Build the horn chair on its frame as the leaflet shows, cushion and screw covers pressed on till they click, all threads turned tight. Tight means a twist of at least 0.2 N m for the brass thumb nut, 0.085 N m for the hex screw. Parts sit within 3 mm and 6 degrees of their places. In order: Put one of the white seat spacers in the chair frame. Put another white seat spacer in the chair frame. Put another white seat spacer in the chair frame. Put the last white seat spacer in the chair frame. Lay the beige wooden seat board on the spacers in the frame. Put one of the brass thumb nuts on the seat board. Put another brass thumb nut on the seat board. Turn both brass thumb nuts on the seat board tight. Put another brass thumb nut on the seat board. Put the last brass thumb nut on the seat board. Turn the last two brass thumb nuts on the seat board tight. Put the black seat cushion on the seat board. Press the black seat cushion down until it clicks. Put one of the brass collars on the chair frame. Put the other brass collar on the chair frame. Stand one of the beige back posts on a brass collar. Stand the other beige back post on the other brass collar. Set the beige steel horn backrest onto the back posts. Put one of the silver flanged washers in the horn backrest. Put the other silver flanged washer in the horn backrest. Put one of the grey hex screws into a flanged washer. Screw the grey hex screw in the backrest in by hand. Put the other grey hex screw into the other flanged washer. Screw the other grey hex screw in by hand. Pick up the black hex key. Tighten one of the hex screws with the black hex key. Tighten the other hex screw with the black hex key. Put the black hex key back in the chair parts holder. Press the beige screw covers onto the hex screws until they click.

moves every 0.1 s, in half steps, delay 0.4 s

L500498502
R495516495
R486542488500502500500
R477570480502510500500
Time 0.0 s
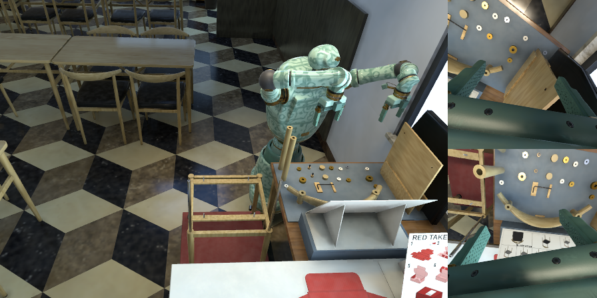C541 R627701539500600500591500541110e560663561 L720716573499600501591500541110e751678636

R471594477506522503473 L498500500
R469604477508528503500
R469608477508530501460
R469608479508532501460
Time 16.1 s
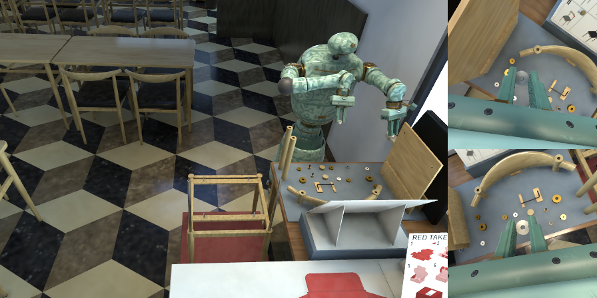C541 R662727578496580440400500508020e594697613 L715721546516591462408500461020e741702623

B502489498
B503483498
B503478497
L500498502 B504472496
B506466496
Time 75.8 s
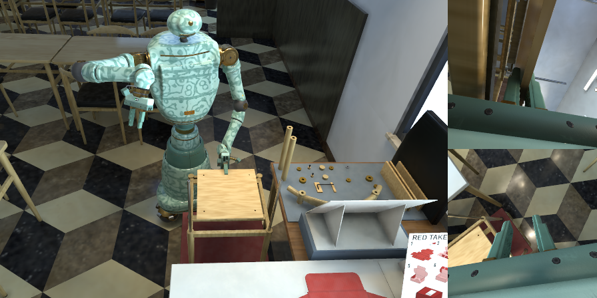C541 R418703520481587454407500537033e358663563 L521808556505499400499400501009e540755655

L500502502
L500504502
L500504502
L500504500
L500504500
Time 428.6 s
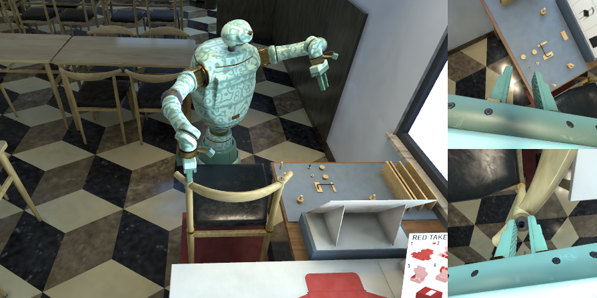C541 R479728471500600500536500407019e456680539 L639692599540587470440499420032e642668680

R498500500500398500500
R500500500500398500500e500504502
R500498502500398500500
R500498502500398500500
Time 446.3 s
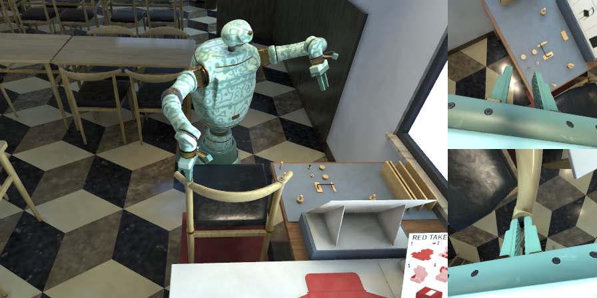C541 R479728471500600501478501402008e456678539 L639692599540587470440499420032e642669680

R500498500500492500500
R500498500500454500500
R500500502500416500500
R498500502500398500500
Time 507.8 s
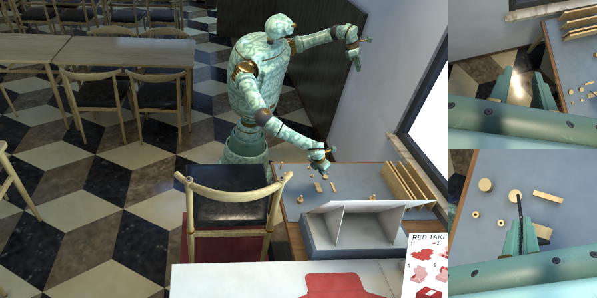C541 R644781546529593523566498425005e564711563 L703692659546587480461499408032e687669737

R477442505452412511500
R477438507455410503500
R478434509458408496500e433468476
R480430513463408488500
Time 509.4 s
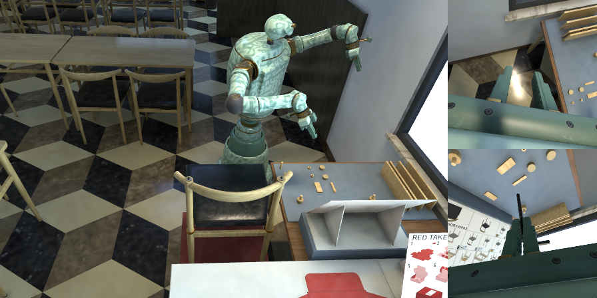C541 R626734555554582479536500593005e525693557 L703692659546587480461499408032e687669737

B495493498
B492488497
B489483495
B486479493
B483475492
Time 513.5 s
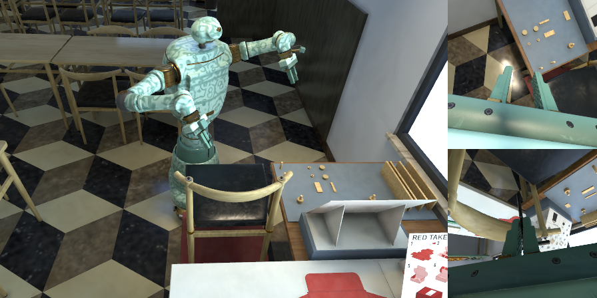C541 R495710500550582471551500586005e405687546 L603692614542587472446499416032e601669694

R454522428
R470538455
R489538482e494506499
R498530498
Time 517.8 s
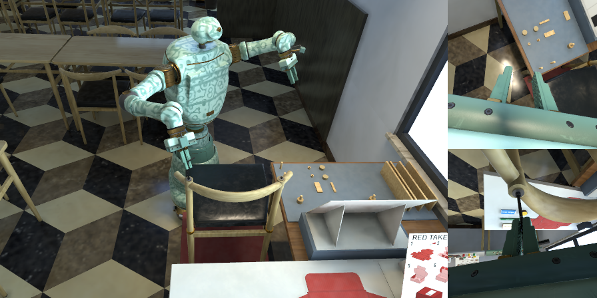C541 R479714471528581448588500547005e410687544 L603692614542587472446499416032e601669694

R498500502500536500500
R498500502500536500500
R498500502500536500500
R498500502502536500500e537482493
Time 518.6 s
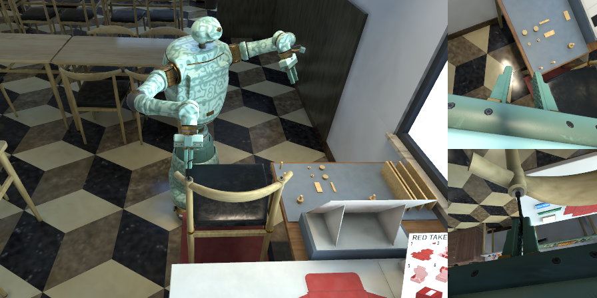C541 R479714471498581442600500496004e421683542 L603692614542587472446499416032e601669694

R497500504502538500500
R497500504502538500500
R497500504502538500500
R497500504502534500500
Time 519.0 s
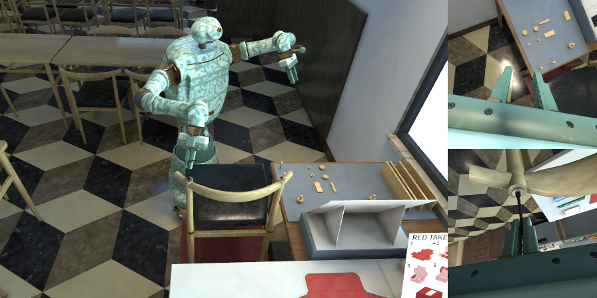C541 R479714471482581444595500470004e430681541 L604692613542587472446499416032e601669694

R497500506502522500500
hold
hold
hold
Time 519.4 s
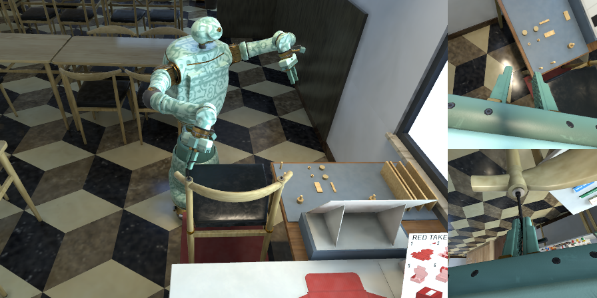C541 R478714471468581451584501445004e440679541 L604692613542587472446499416032e601669694

R497500504502500502500
R499500504502488502500
R499500504502478500500
R497496504502482500500
R497490504
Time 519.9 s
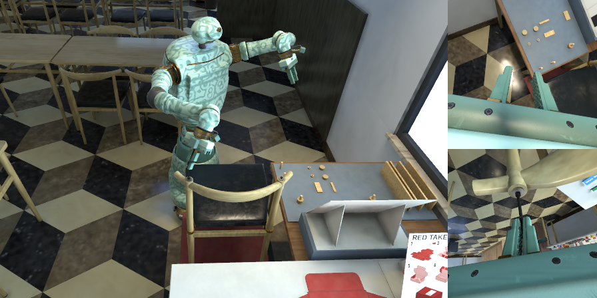C541 R478714471465581453581500441004e441679541 L604692613542587472446499416032e601669694

R499486504
R499484504502500500500
R500486502
R500488500
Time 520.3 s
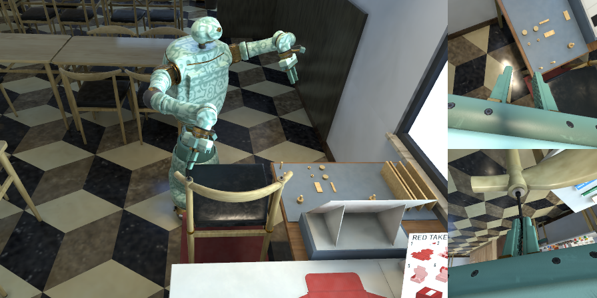C541 R478714471470581449587500450005e436679541 L603692613542587472446499416032e601669694

hold
R500496502
hold
hold
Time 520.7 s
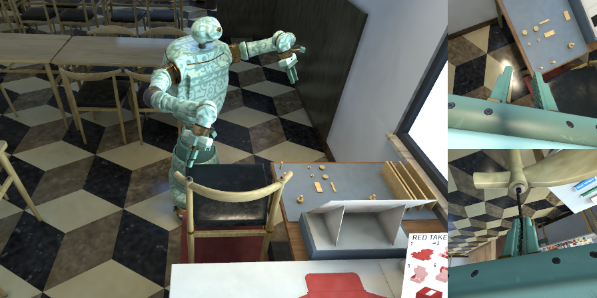C541 R478711471470581450587501450004e437678541 L603692614542587472446499416032e601669694

R498474500500498500500
R498450502500492500500
R493442505500474500500
R487448508500456500500
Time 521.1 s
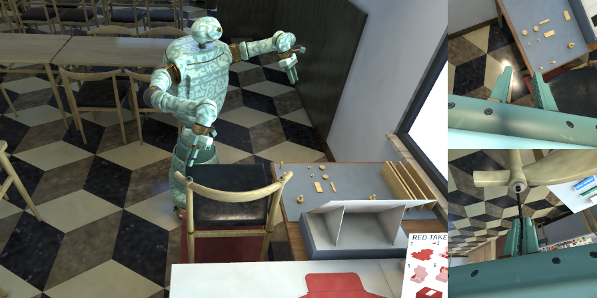C541 R478710471470581450587501450004e437678541 L603692614542587472446499416032e601669694

R478456511500446500500
R472464514500448500500
R467470515500460500500
R469478518500472500500
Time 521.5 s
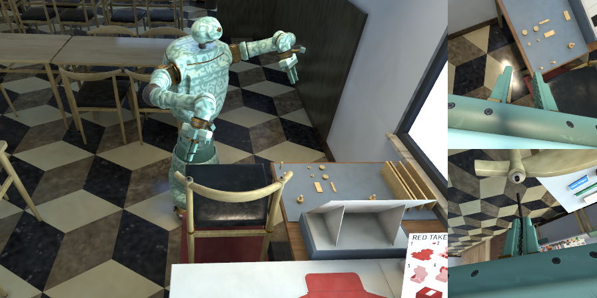C541 R478701472477581446593501463004e431675542 L604692614542587472446499416032e601669694

R480488511500486500500
hold
hold
hold
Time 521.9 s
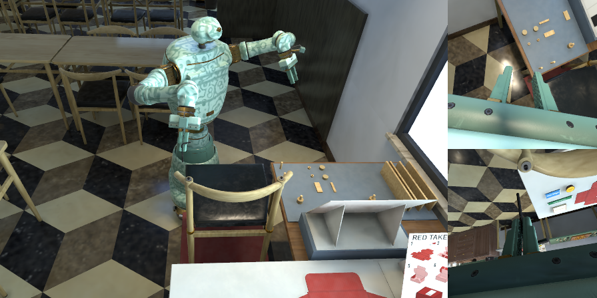C541 R472693475497581441600501496004e416677544 L603692614542587472446499416032e601669694

hold
B502501501
B505504503
B508507506
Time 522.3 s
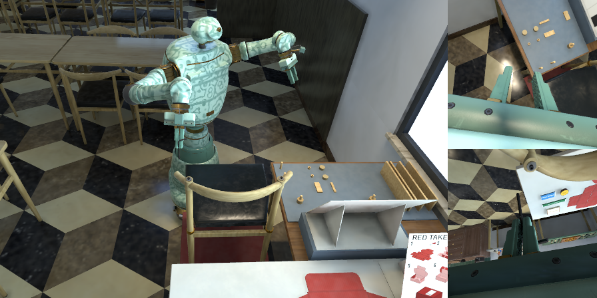C541 R470693475499581441600501500004e415677544 L604692614542587472446499416032e601669694

B511510509
B514512511
B517514512
B519516514
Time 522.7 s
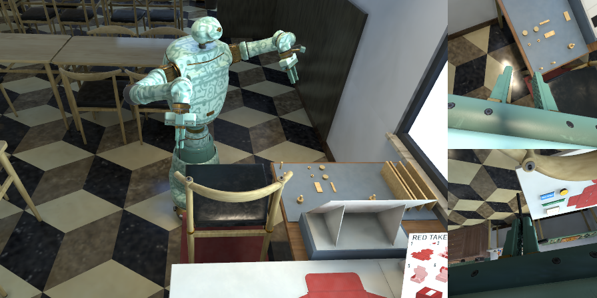C541 R472693475499581441600501500004e419677543 L605692614542587473446499416032e603669695

B521519516
B523520518
B524521519
B525522519
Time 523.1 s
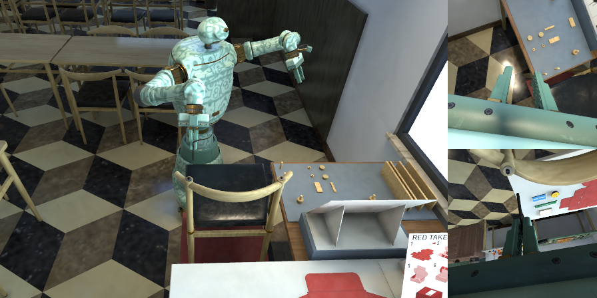C541 R488693474501581441600501504004e433677540 L616692618543587474449499414032e611669698

B526522519
B526522519
B525522518
B524521518
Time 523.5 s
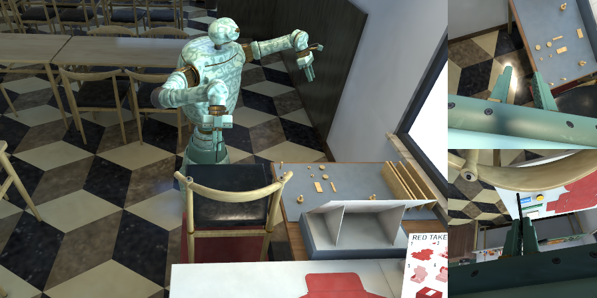C541 R512693474504581441600501509004e454677537 L632692624544587477454499411032e623669705

B522520517
B521518516
B519516514
B516514512
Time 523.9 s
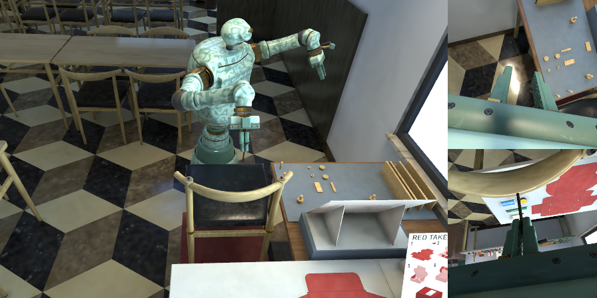C541 R538693475508581442599501515004e475677534 L649692632545587479459499409032e635669711

B514512510
B510509508
B507506506
B504503503
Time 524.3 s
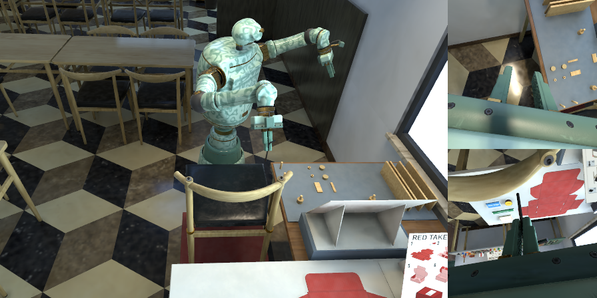C541 R558693477510581442598501519004e492677533 L662692638546587481463499407032e644669717

hold
hold
hold
hold
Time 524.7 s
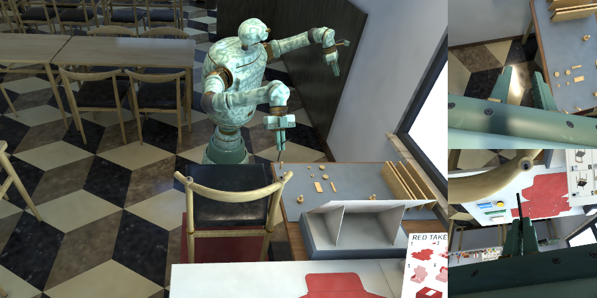C541 R568693478511581442598501521004e499677533 L668692642547587482465499406032e647669720

hold
R505502497500484500500
R509504493500468500500
R511508494500454500500
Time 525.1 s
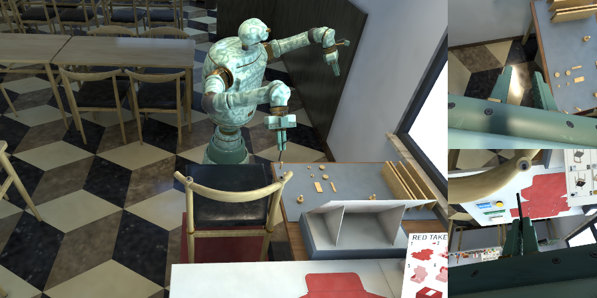C541 R568693478512581442598501521004e499677533 L668692642547587482465499406032e648669720

R511510496500446498500
R510512498500442498500
R510514498500440500500
R510518500500438500500
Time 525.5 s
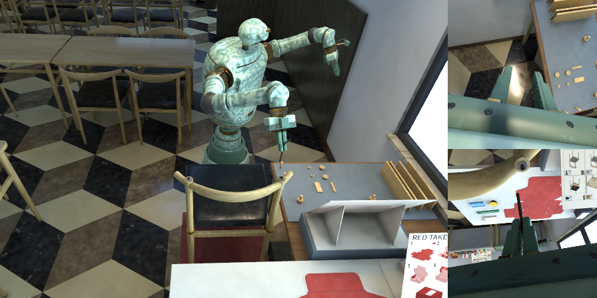C541 R569694477520581445593501537004e496680533 L668692642547587482465499406032e647669720

R510522501500440498500
R508526503498446498500
R504530503500454500500
R502530502500472500500
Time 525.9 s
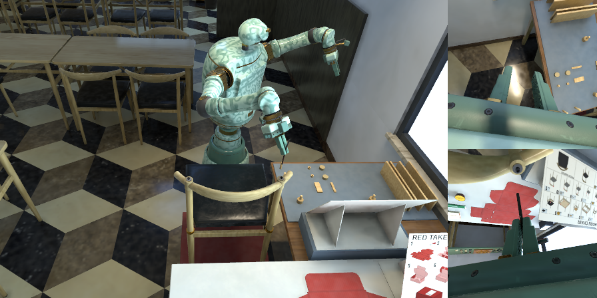C541 R572697477542581460568500573004e493684533 L668692642547587482465499406032e647669720

R502526502
R500520502
R498516502
hold
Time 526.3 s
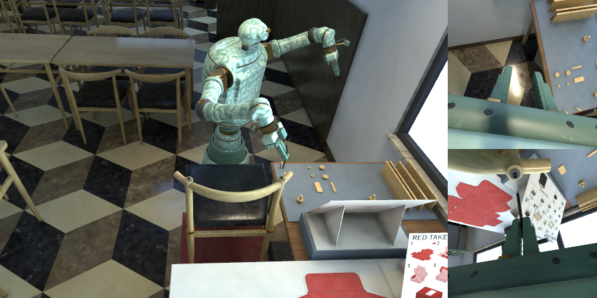C541 R573703477555581479537499593004e493687532 L668692642547587482465499406032e647669720

R498502500
hold
hold
R500502500500514500500
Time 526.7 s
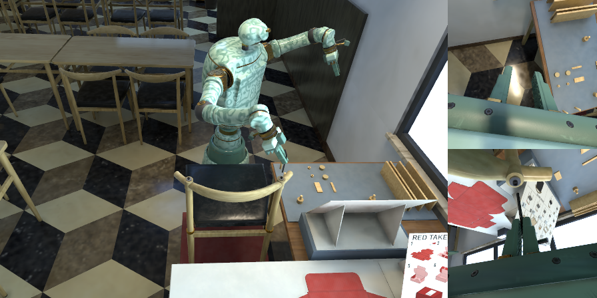C541 R573707477555581479536500593004e491689532 L668692642547587482465499406032e647669720

R500504500498528500500
R502506500498534498500
R500506500498534498500
R498506500498534498500
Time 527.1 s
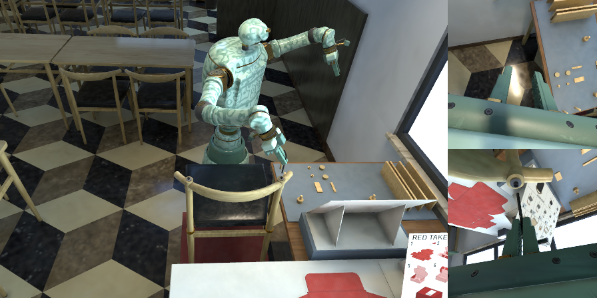C541 R573708477554581477539500592004e491689533 L668692642547587482465499406032e647669720

R500506500498532498500
R500510500500520498500
R500512502e498496500
R498508500
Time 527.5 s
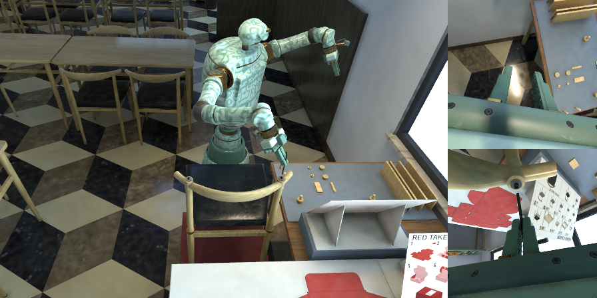C541 R573709477547580463562500579004e489689533 L668692642547587482465499406032e647669720

R498502500500500500500
R500500502
hold
hold
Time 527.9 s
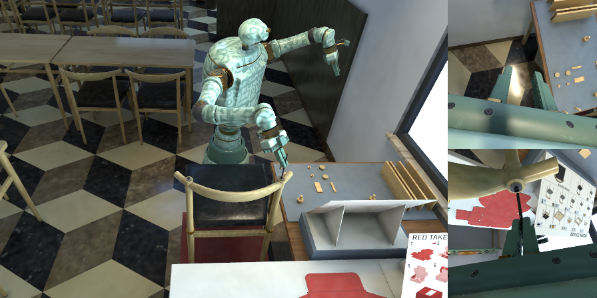C541 R573712476544579459568500573004e488689533 L668692642547587482465499406032e647669720

R500500500500504500500
R500504500500506500500
R500508502
R498510502
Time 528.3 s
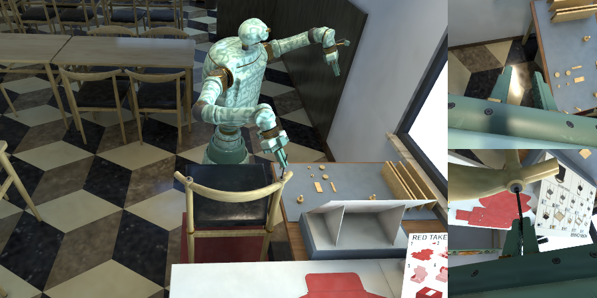C541 R574712476544580459569500573004e488689533 L668692642547587482465499406032e647669720

R498510500
R500498500500500500500
hold
R500500500
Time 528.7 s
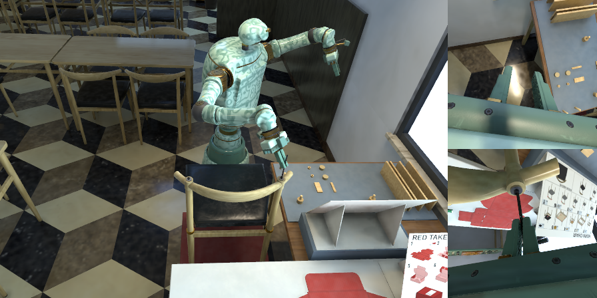C541 R574713477543579457571500571004e488689533 L668692642547587482465499406032e647669720

hold
hold
hold
hold
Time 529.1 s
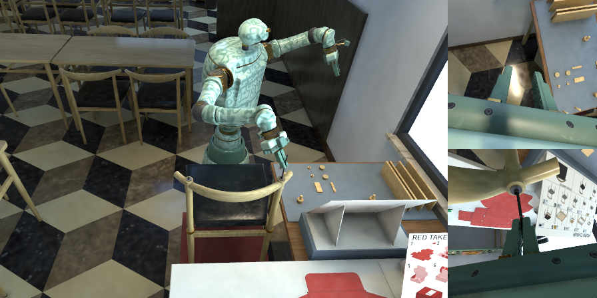C541 R574713476543579457571500571004e488689533 L668692642547587482465499406032e647669720

R498496500
R498494500
R498494500
R498498500
R496502499
R498508500
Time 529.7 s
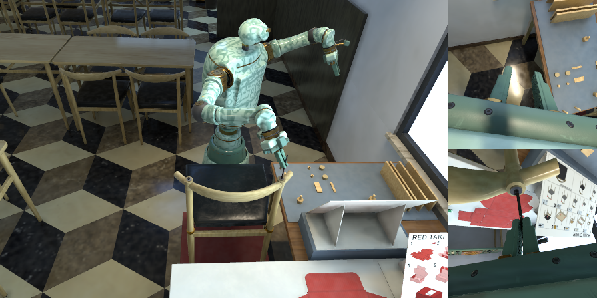C541 R573713476543579457571500571004e488689533 L668692642547587482465499406032e647669720

R498510502502500502500
R498510502
R498496500500500500500
hold
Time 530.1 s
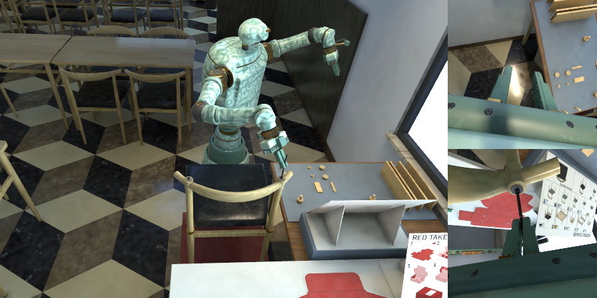C541 R573713476543579457571500571004e488689533 L668692642547587482465499406032e647669720

hold
hold
hold
hold
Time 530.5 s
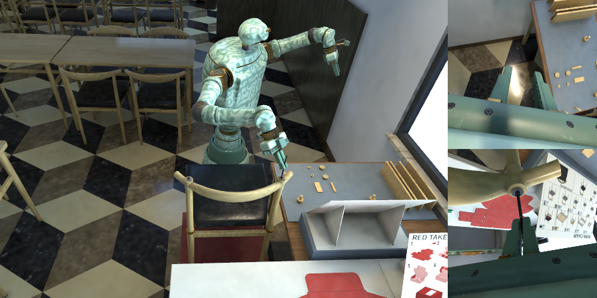C541 R573713476544579458570499571004e488689533 L668692642547587482465499406032e647669720

R500500502500488502500
R500502502500474502500
R498502500500468500500
R498502500500472500500
R498500500500496500500
R498500500500520502500
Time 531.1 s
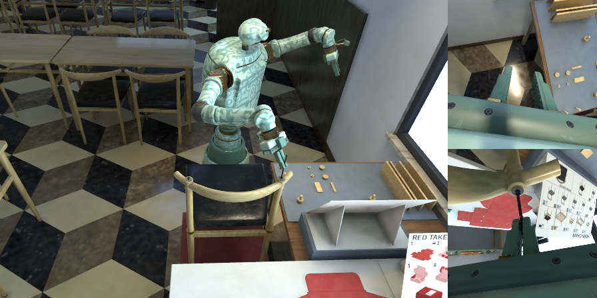C541 R573713476546580460566500575004e488690533 L668692642547587482465499406032e647669720

R498500500500530502500
R498500500500532500500
R498500500500532500500
R498500500500532500500
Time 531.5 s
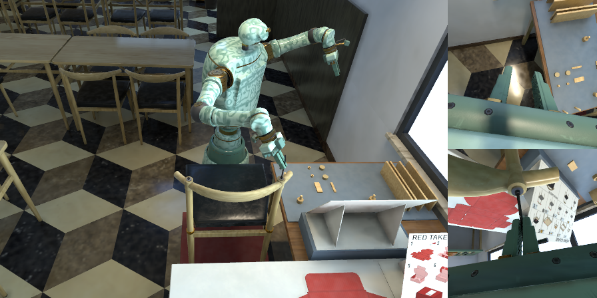C541 R573713476550579465558499582005e487690533 L668692642547587482465499406032e647669720

R498500500500532500500
R498500502500528500500
R498500502500506500500
R498500502500480500500
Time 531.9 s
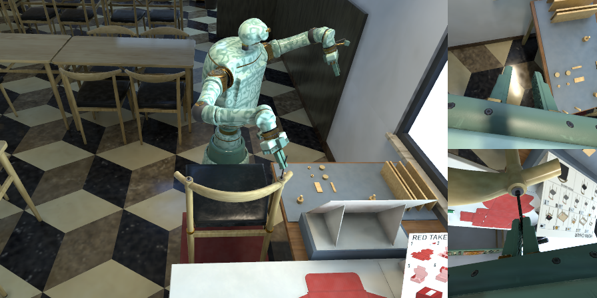C541 R573714476540580454575500566005e489689533 L668692642547587482465499406032e647669720

R498500500502468500500
R498500500502470502500
R498498502500482502500
R498498502
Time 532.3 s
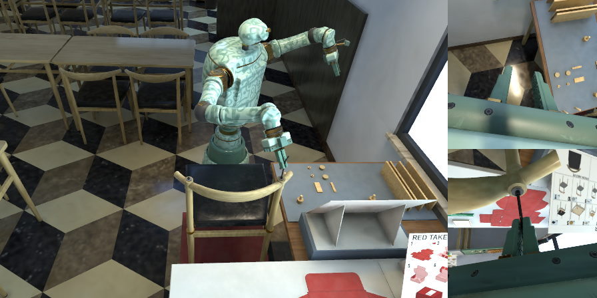C541 R573714476535579450582500557004e490690533 L668692642547587482465499406032e647669720

hold
hold
R498500502
R498506502
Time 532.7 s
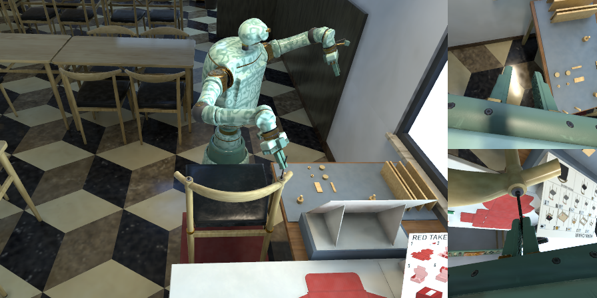C541 R573714476543580457571499570005e488690533 L668692642547587482465499406032e647669720

R498508502
R498498500500500500500
R498500500502500502500
hold
hold
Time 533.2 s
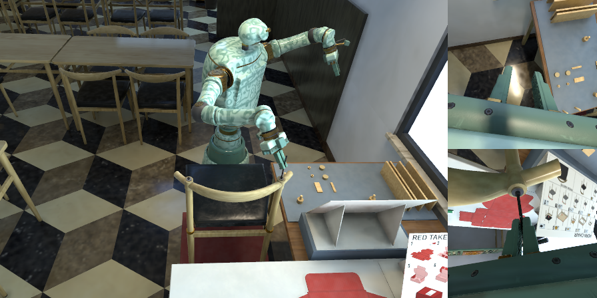C541 R573714476544579457571499570005e488690533 L668692642547587482465499406032e647669720

hold
hold
R498498502500514502500
R498498502500530502500
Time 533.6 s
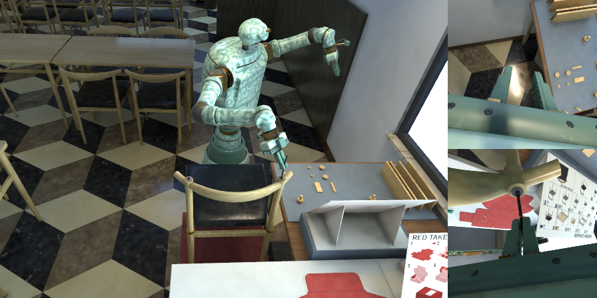C541 R573714476543579457571499570004e488690533 L668692642547587482465499406032e647669720

R498498502500536500500
R498498502502536500500
R498498500502536500500
R498500502500536500500
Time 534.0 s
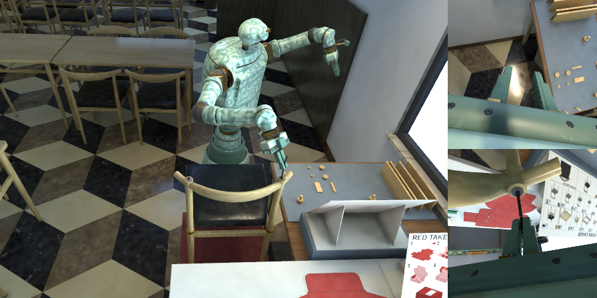C541 R573714476538579452578500562005e490690533 L668692642547587482465499406032e647669720

R498500502500536500500
R498500502500536500500
R498500502502536500500
R498500502502536500500
